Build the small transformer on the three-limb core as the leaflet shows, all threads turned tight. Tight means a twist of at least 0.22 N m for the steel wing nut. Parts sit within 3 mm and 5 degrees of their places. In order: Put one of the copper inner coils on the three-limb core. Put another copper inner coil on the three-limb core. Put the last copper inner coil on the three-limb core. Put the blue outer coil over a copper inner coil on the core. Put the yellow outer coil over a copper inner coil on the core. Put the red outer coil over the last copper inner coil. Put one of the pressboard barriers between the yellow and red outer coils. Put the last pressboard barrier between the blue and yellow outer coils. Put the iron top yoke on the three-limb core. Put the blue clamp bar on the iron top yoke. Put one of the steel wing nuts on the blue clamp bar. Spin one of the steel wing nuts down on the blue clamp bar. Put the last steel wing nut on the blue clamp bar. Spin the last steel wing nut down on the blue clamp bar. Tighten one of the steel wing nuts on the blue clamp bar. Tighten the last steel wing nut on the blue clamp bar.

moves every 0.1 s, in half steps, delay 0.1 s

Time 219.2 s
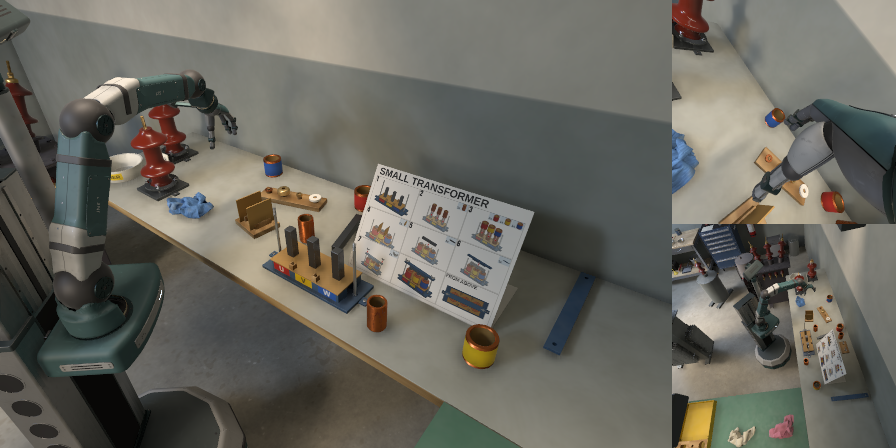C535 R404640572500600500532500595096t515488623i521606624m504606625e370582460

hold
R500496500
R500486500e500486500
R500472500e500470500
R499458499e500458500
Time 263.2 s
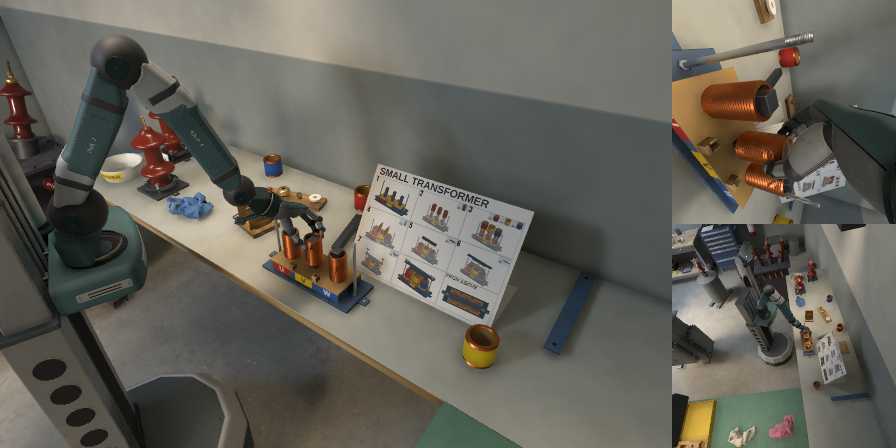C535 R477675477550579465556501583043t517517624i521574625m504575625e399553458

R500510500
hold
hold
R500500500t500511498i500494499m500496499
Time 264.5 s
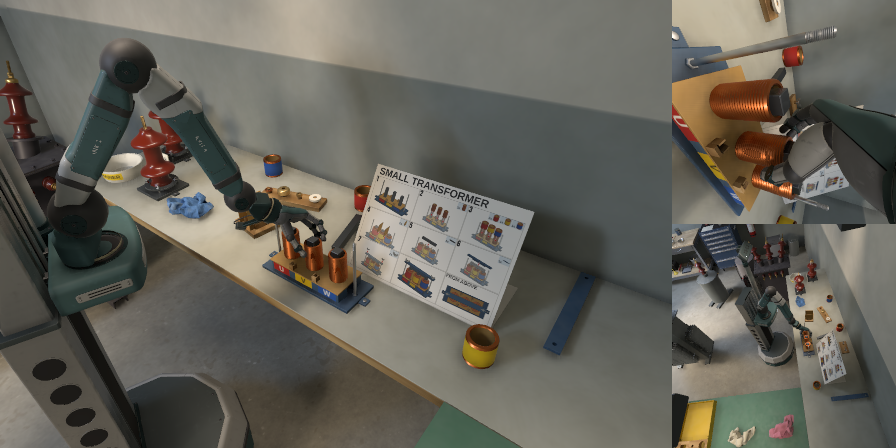C535 R477678477550579465556501583060t515509624i522584625m504584625e401554459

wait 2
R500480500
R500460503
R504442521500496500500
R508436547500490500500
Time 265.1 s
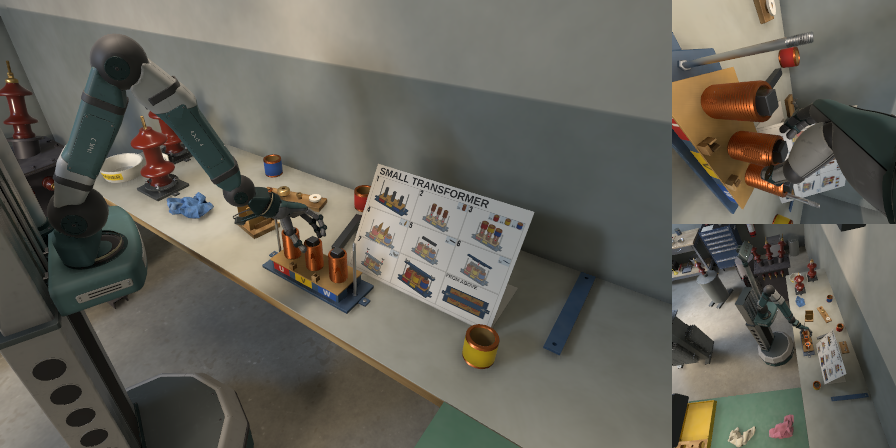C535 R478671479551579466555501584060t515509624i522584625m504584625e395551457

R513448575500484500500
R511466597500480500500t500494500i500506500m500506500
R506478609500478500500t500487500i500512500m500513500
R501482612500478500500t500488500
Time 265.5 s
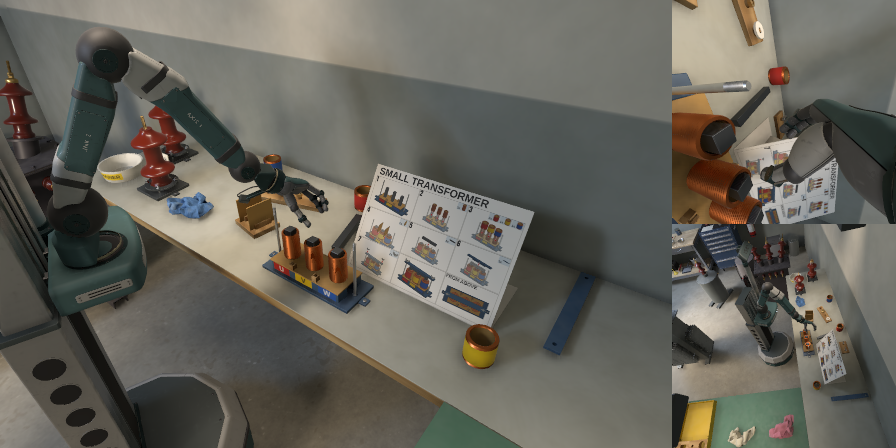C535 R480663494554579471546501589065t515507625i522587626m504587625e391549460

R493488613501480499500m500507500
R489492614501480499500
R488498616501480499500
R485504616500480500500
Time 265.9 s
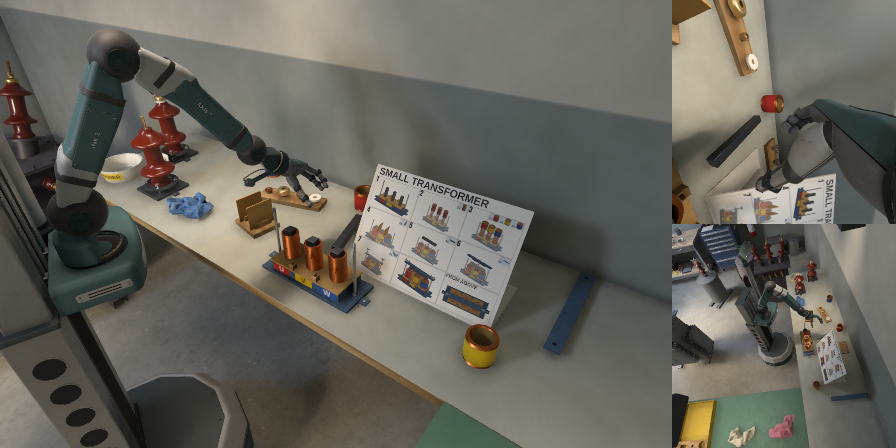C535 R479660517558579480532501595085t515497624i522596625m504597625e392551467

R481508614500480500500
R477510612500480500500
R470512611501482499500
R464514608503482500500
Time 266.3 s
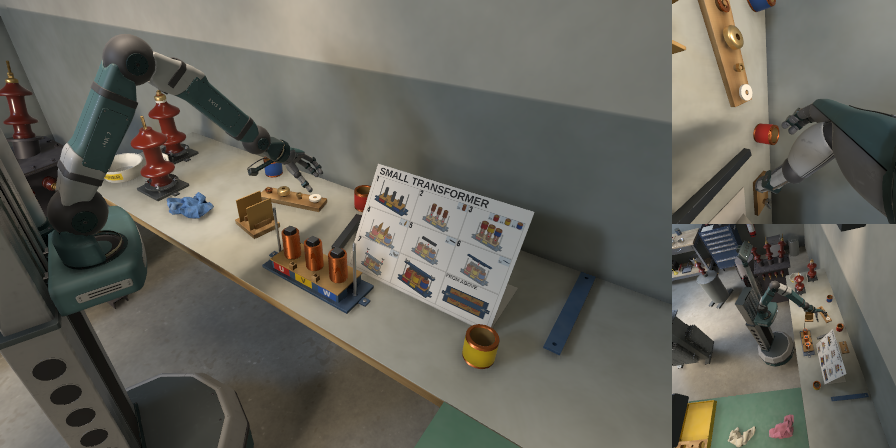C535 R475662543560579489517501599085t515496624i522596625m504597625e394557478

R460512606501482499500
R457512606500482500500
R453512605500482500500
R447512602500482500500
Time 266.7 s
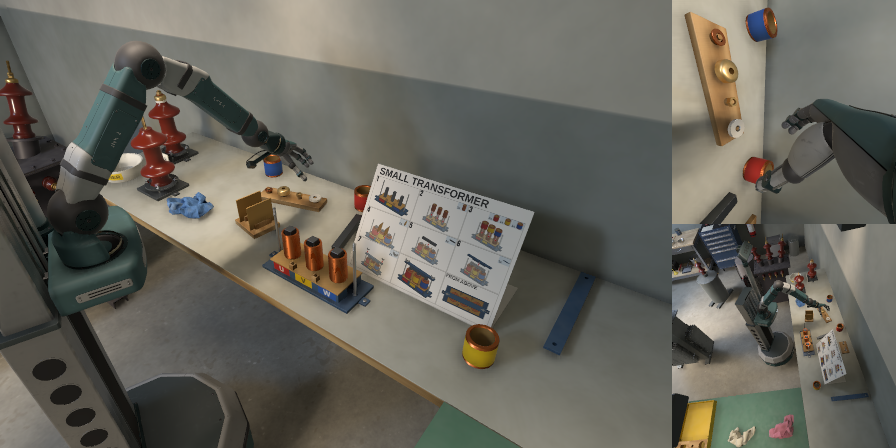C535 R469665562561579496505501600085t515497624i522596625m504597625e394561486

R443512600501482499500
R440512597501482499500
R438512594501482499500
R433512593501482501500
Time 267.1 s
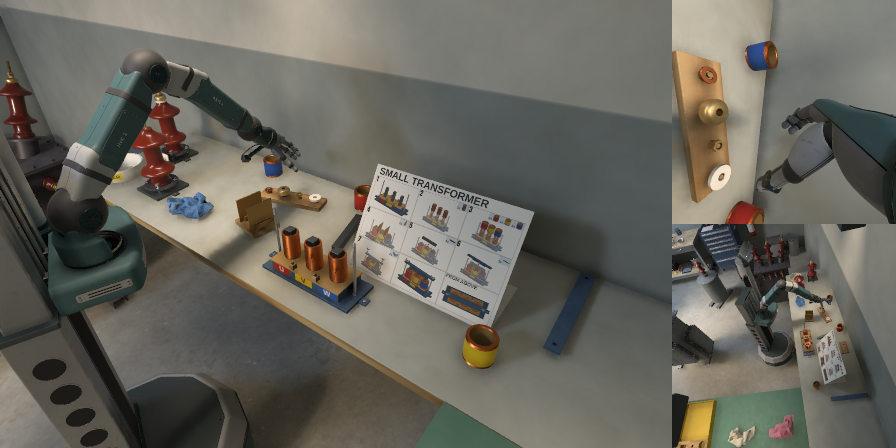C535 R458667582561579504492501600085t515497624i522596625m504597625e392566495

R429512591501484501500
R428512590500482500500
R425510587501482499500
R422510584501484499500
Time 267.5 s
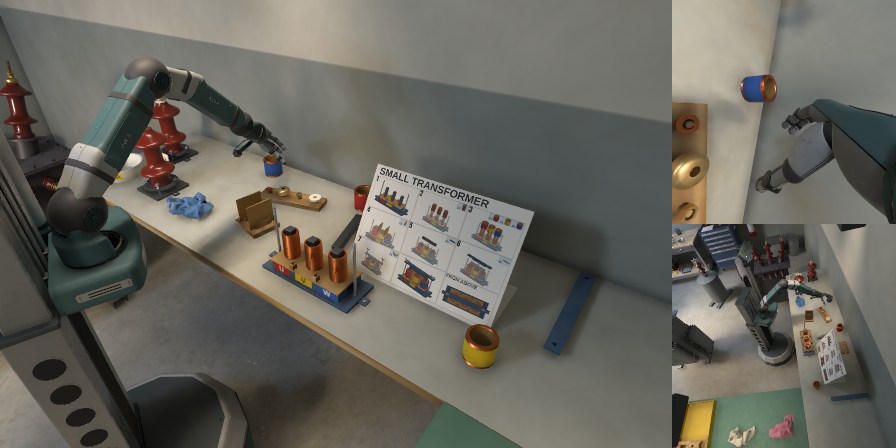C535 R442670603560579513478501598085t515497624i522596625m504597625e387574506

R420512578503484500500
R418512577500484500500
R416510574500484500500
R417510569501484501500
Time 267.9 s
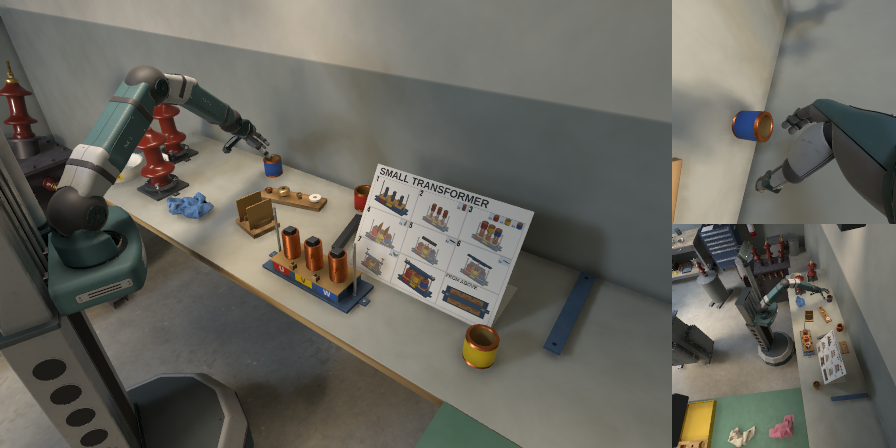C535 R428672618559579519469501595085t515497624i522596625m504597625e383579512

R432508553503488500500
R451506535500492500500
R473502518500496500500
hold
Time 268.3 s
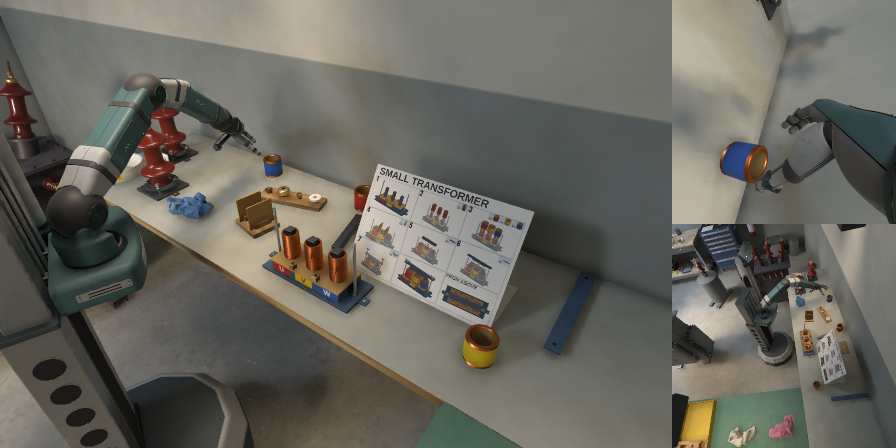C535 R415674628557579523461501592085t515497624i522596625m504597625e378585517

hold
hold
hold
R508510503
R520522506500502500500
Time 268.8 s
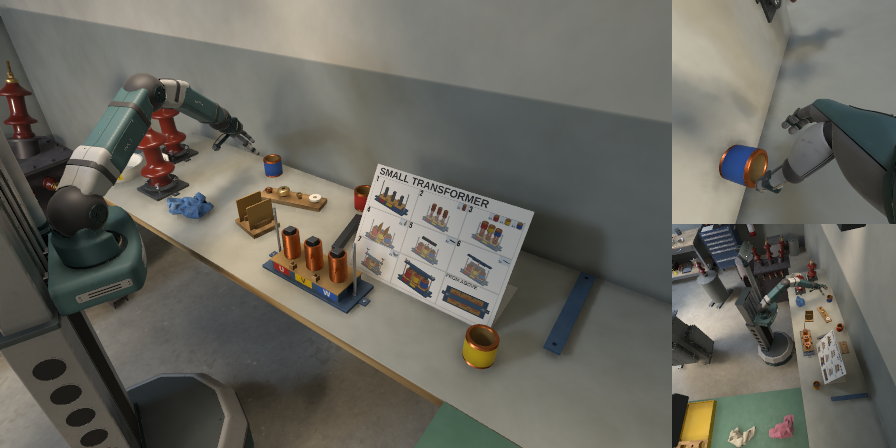C535 R415674628557579524461500592085t515497624i522596625m504597625e378586518

R535544511500504500500
R546556514500506500500
R550562516500506500500
R543556514501506499500
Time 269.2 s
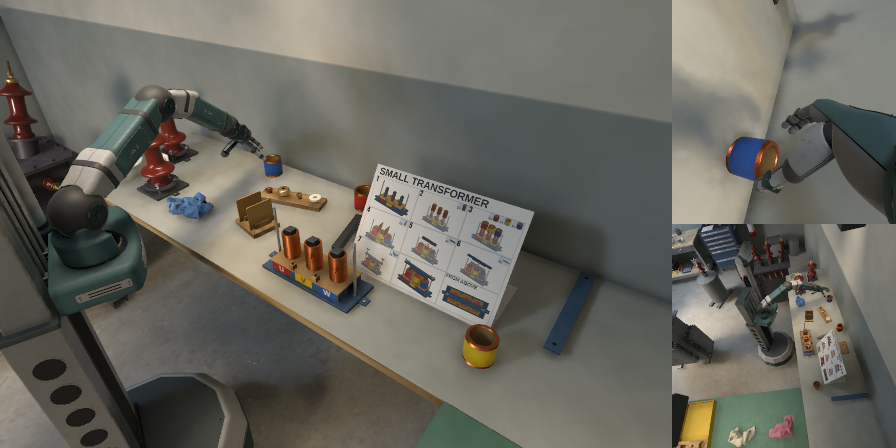C535 R424685631558579521465500594085t515497624i522596625m504597625e382597521

R534542510
R522528506
R511514503500502500500
hold
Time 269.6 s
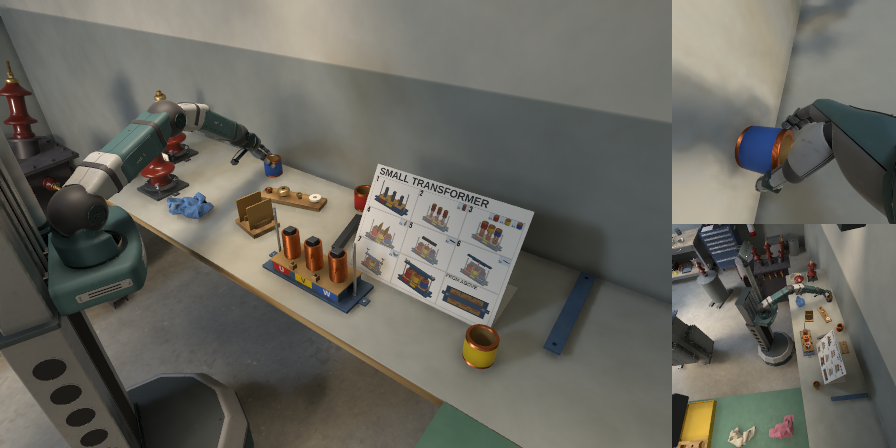C535 R429691633558579520467500594085t515497624i522596625m504597625e384604523

hold
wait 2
Rt500505500i500495500m500495500
hold
Ri500495500m500495500
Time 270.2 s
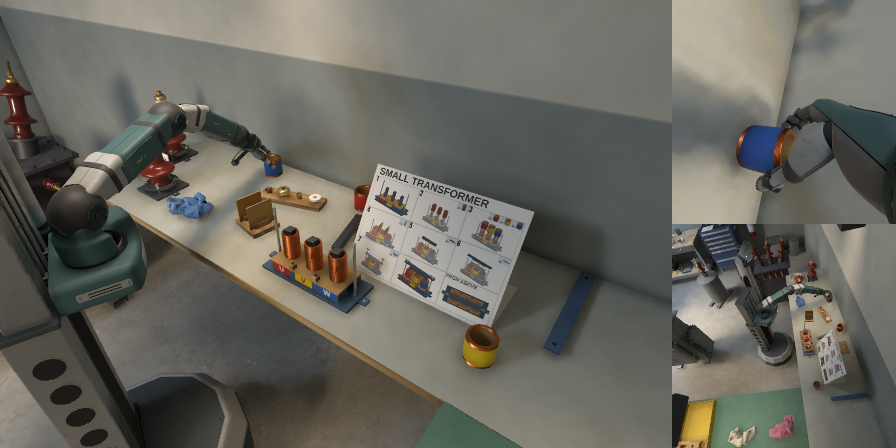C535 R429692633558579520467500594080t515499625i522594625m504594625e384605523

Rt500504500i500495500m500495500
Rt500504500i500495500m500495500
Rt500504500i500495500m500495500
Rt500504500i500495500m500495500
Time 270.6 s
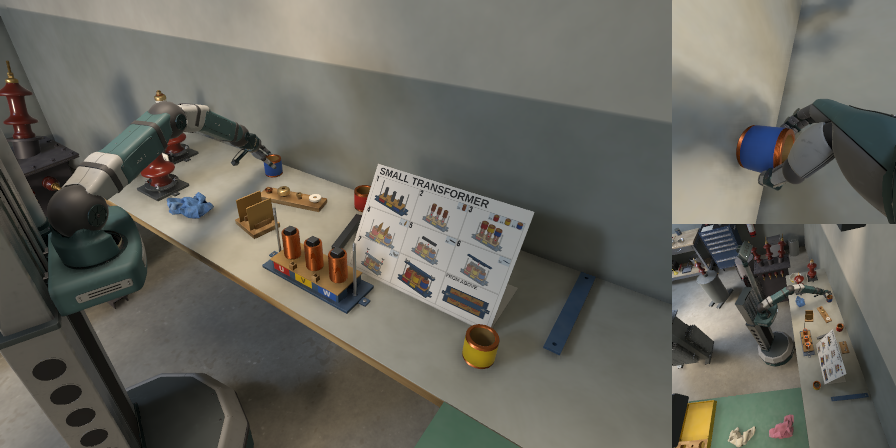C535 R429692633558579520467500594069t515504625i521587625m504588625e384605523

Rt500504500i500495500m500495500
Rt500501500i500499500m500499500
Rt500507500i499496500m500498499
Rt500515500i499491500m500496499
Rt501519499i499488499m500494499
hold
Rt501519498i500487499m500492499
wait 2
Rt501519499
R500496500
R500482500
R499466496
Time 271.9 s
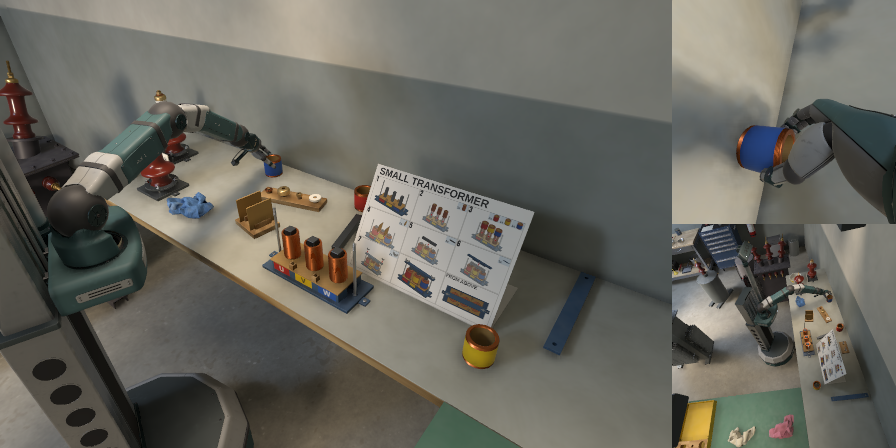C535 R429691633558579520467500594063t515507624i522585625m504585625e384605523

R492448480
R483440456
R474444431
R467454415500500500500t498519498m500493499
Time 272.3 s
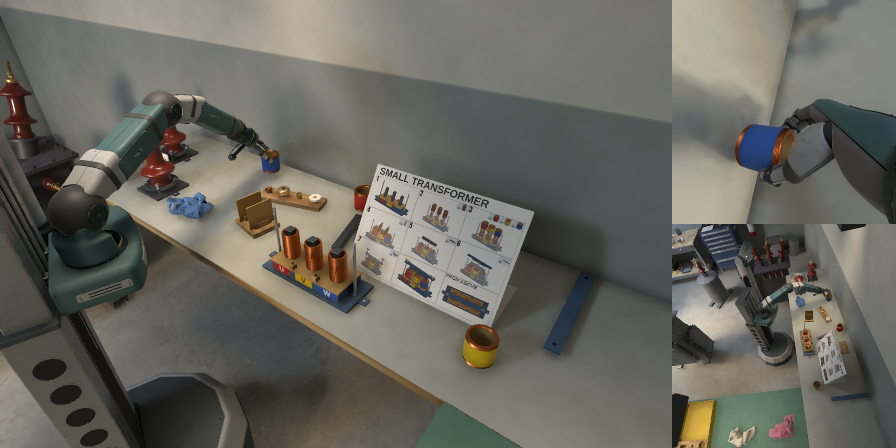C535 R427682627558579521467500594063t517507625i522585625m504585625e382589518

R465462410
R466462408
R468462410
R470464416
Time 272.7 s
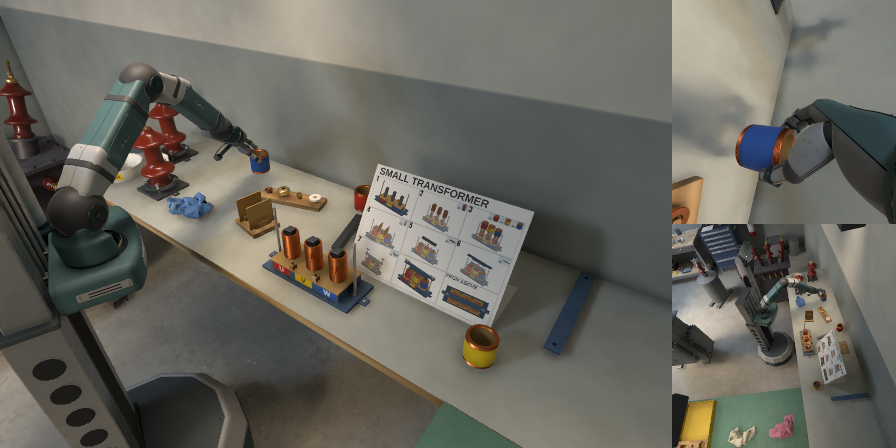C535 R420676611558579521467499594063t517507625i522585625m504585625e379575510

R477472434
R485480454
R494488476t497519498
hold
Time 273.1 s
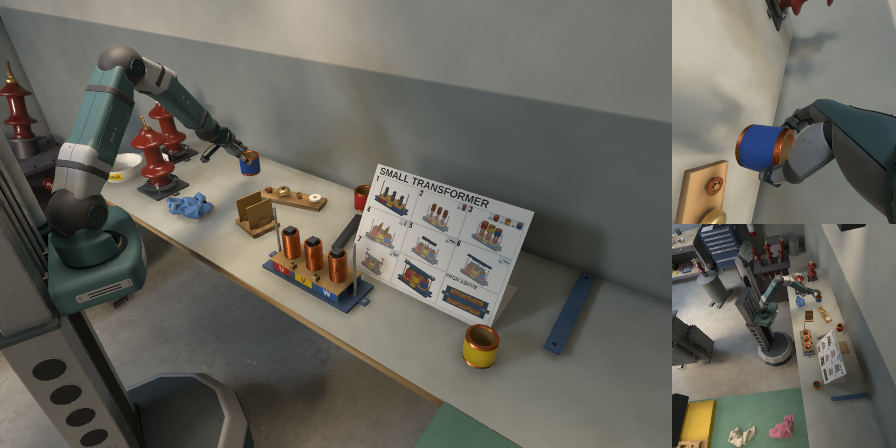C535 R414670597558579521466500594063t517507625i522585625m504585625e376564500

hold
hold
hold
hold
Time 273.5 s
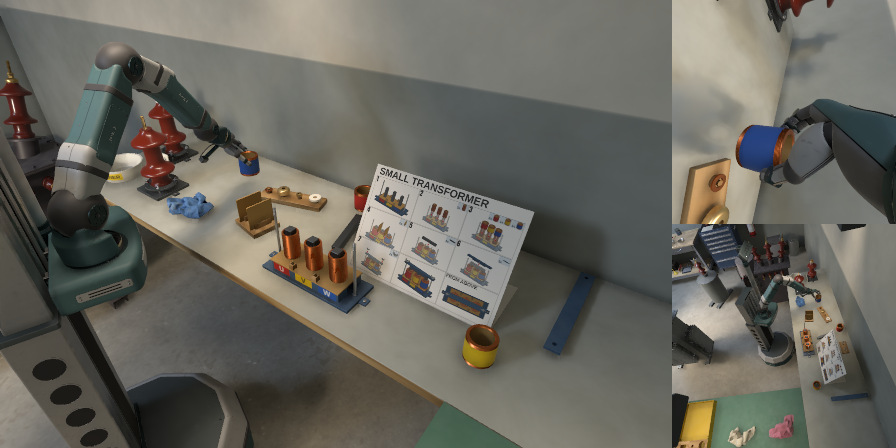C535 R415670596558579521467500594063t516507624i522585625m504585625e376563500

hold
B500500499
B501500493
B502500482
R501498499 B503500467
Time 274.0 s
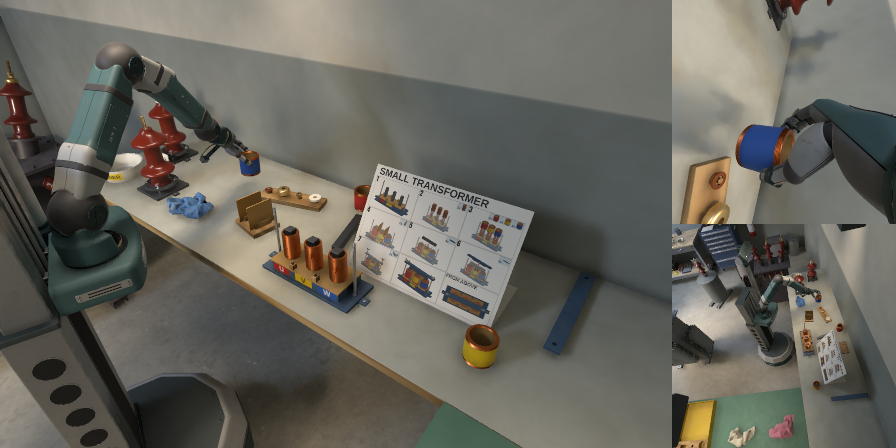C535 R418670595558579519469500595063t516507624i522585625m504585625e377564500

R503498497 B504500454
R503496497 B505500443
B507500434
B507500427
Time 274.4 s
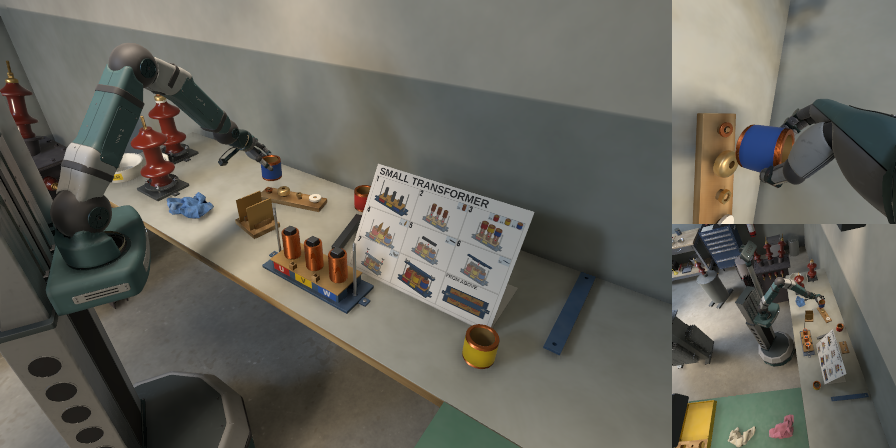C535 R440670585560579512481500598063t516507624i522585625m504585625e385564497

R501496499 B508499422
B508499421
B508499422
B507499425
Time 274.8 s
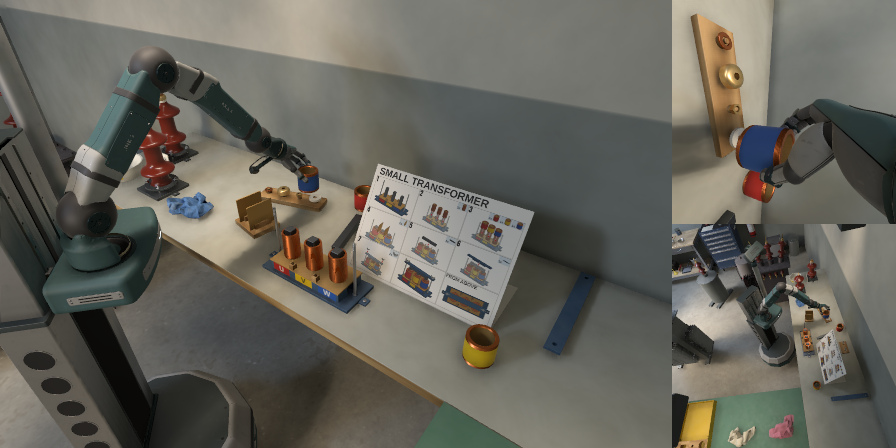C535 R473670561561579498503500600063t515507624i522585625m504585625e400564487

B507499430
B506500438
R499496499 B505500448
R497496500 B504500459
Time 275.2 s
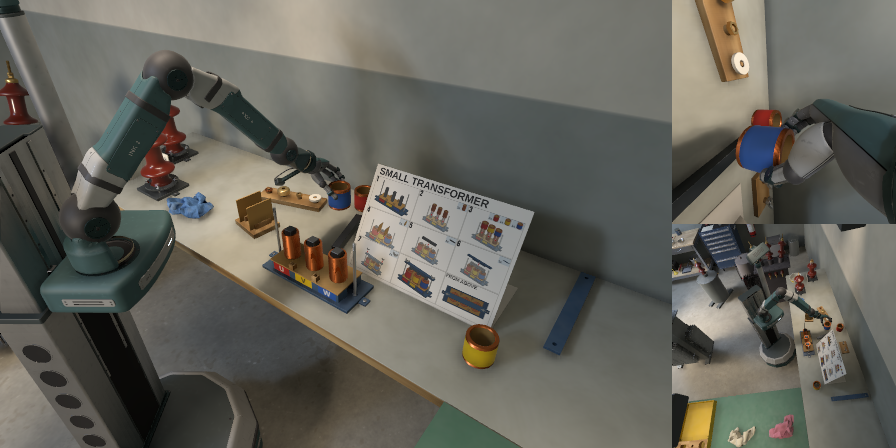C535 R499670532560579485524500597063t515507624i522585625m504585625e413564474

B503500472
R497496500 B501500486
R496496501
hold
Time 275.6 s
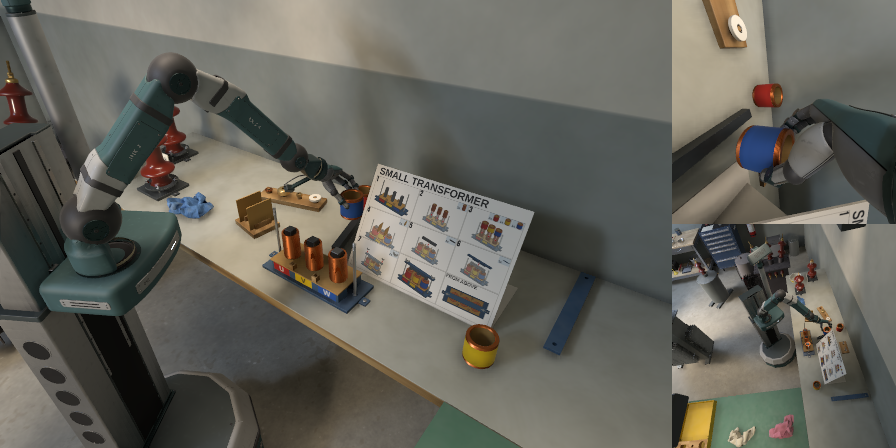C535 R504670524559579482530500596063t515507624i522585625m504585625e415564470

hold
R501496499
hold
hold
R499476493
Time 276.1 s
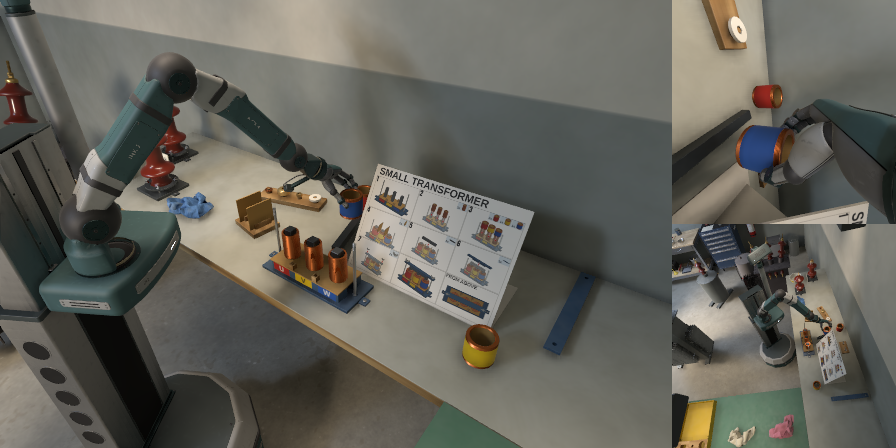C535 R504670524559579482529500596063t515507624i522585625m504585625e415564470

R499454484500502500500
R499422473500504500500
R500404465500506500500
R500390459500506500500
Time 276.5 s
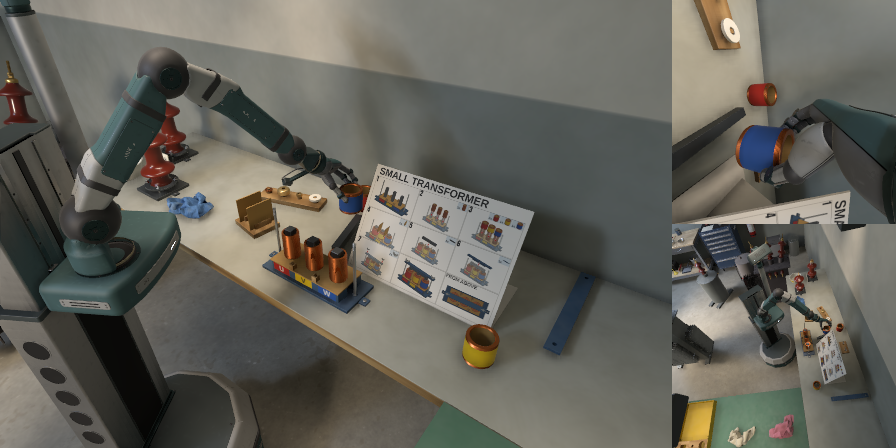C535 R504659521558579481531500595063t515507624i522585625m504585625e409557465

R499390455499506499500
R498394445499508499500
R497410429499510499500
R493442408499514499500
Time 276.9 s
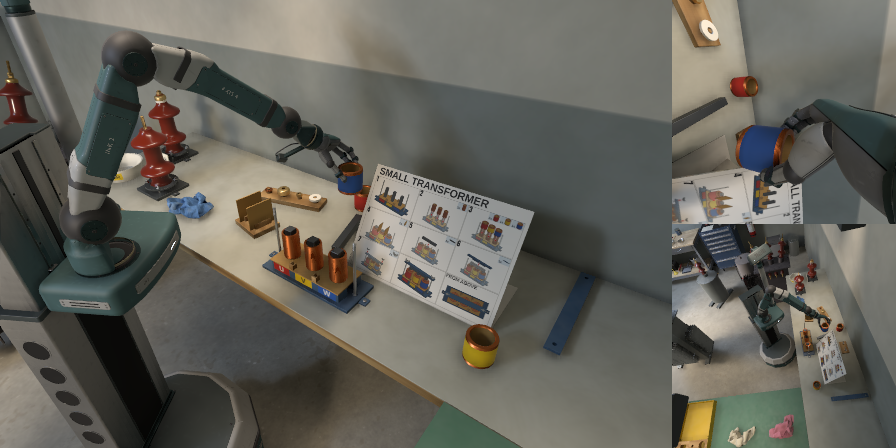C535 R503638511558579478536500593063t515507624i522585625m504585625e398548455

R491478394499516499500
R488514391499518499500
R486536395499518499500
R481550397499518499500
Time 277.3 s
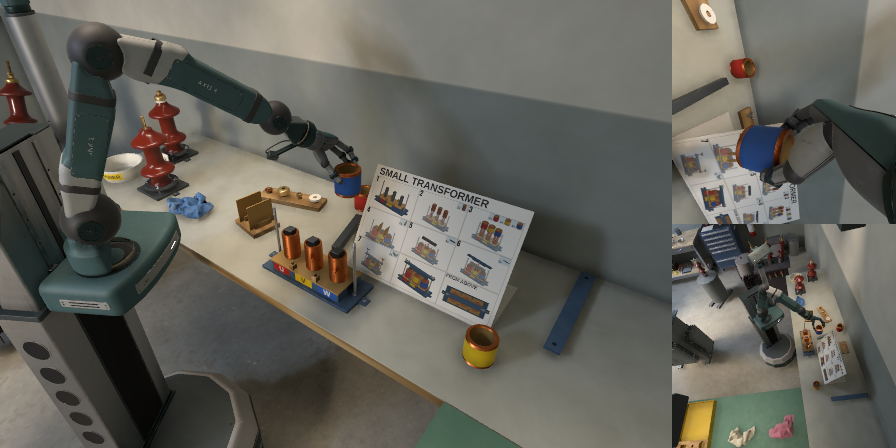C535 R501636490556578472546500589063t515507624i522585625m504585625e392545448

R478556400499516499500
R472558403499516499500
R472558411499516499500
R479552440
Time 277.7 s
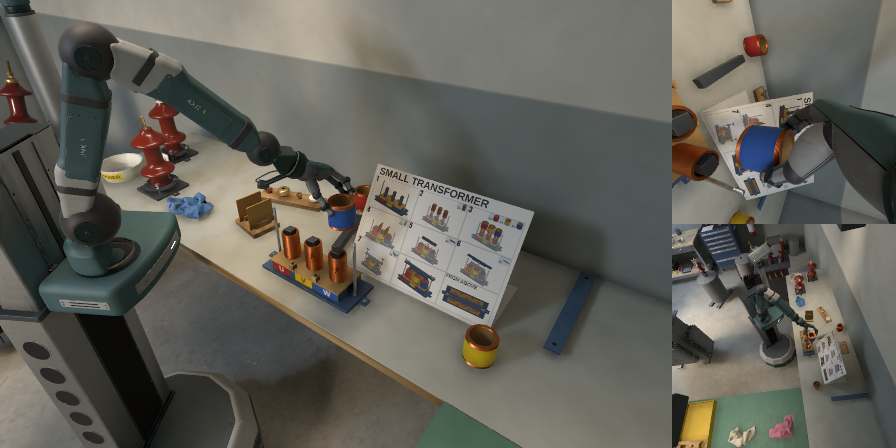C535 R496646473553577466555499584063t515507624i522585625m504585625e392544445

R491544470
R498526489499502501500
hold
R499496499
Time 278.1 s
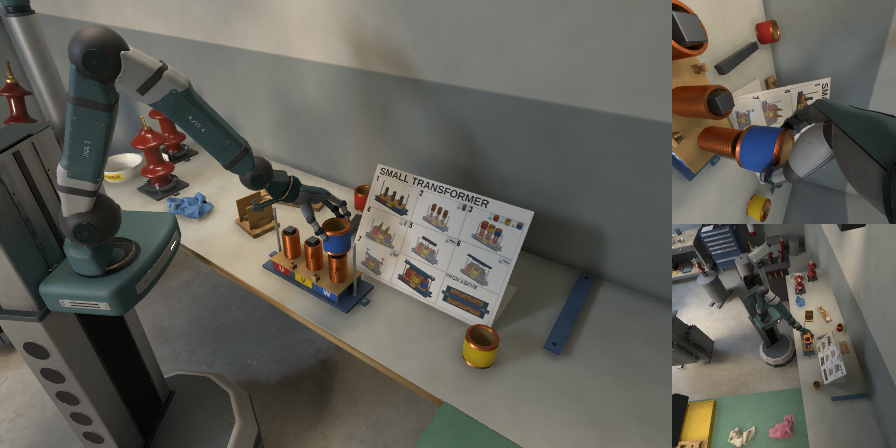C535 R493656465551577463559500581063t515507624i522584625m504585625e396546445

hold
hold
hold
hold
